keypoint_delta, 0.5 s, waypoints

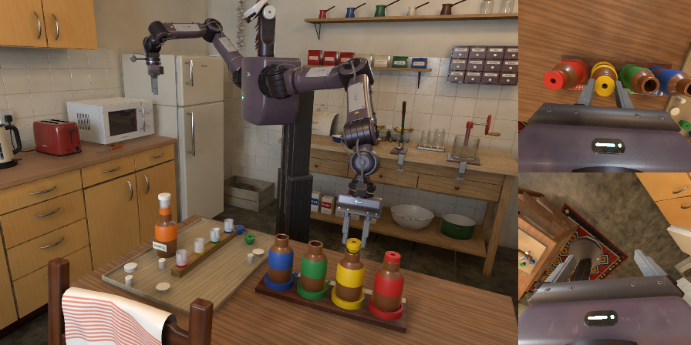R -494 151 1777, 0 100 0, -33 0 94, 110. L 262 447 863, -10 97 -22, -92 0 39, 36. Base. Camera 646, 1 29 96, 100 -3 0

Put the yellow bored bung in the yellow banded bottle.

R500500500 L500509513507494468493494487 B500500500
